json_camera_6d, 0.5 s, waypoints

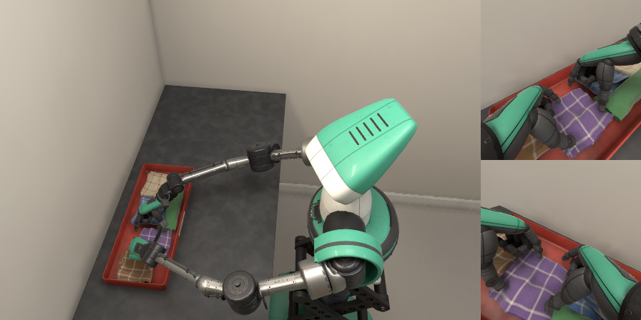R -343 261 1588, -1 90 44, -100 -3 2, 63, tips 15 -7 124, 15 100 125, 6 43 74, -10 41 66, -21 40 59. L -334 320 1531, 16 31 94, 93 26 -24, 51, tips 15 -1 124, 15 -91 125, 6 -43 74, -10 -41 66, -22 -39 59. Base. Camera 2229, 0 -68 -74
{"right": {"position": [-0.343, 0.261, 1.588], "rotation": [-0.030, 0.444, -0.896, -0.999, -0.027, 0.021], "gripper": 0.063, "thumb": [0.015, -0.007, 0.124], "index": [0.015, 0.100, 0.125], "middle": [0.006, 0.043, 0.074], "ring": [-0.010, 0.041, 0.066], "little": [-0.021, 0.040, 0.059]}, "left": {"position": [-0.334, 0.320, 1.531], "rotation": [0.320, -0.914, 0.249, 0.934, 0.261, -0.244], "gripper": 0.051, "thumb": [0.015, -0.001, 0.124], "index": [0.015, -0.091, 0.125], "middle": [0.006, -0.043, 0.074], "ring": [-0.010, -0.041, 0.066], "little": [-0.022, -0.039, 0.059]}, "base": [0.000, 0.000, 0.000]}

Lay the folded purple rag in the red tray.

{"right": {"position": [-0.344, 0.226, 1.549], "rotation": [-0.029, 0.444, -0.896, -0.999, -0.027, 0.019], "gripper": 0.063, "thumb": [0.015, -0.006, 0.125], "index": [0.015, 0.100, 0.125], "middle": [0.006, 0.043, 0.074], "ring": [-0.010, 0.041, 0.066], "little": [-0.021, 0.040, 0.059]}, "left": {"position": [-0.335, 0.284, 1.493], "rotation": [0.320, -0.914, 0.249, 0.934, 0.261, -0.243], "gripper": 0.051, "thumb": [0.015, -0.001, 0.124], "index": [0.015, -0.091, 0.125], "middle": [0.006, -0.043, 0.073], "ring": [-0.010, -0.041, 0.066], "little": [-0.021, -0.039, 0.059]}, "base": [0.000, 0.000, 0.000]}
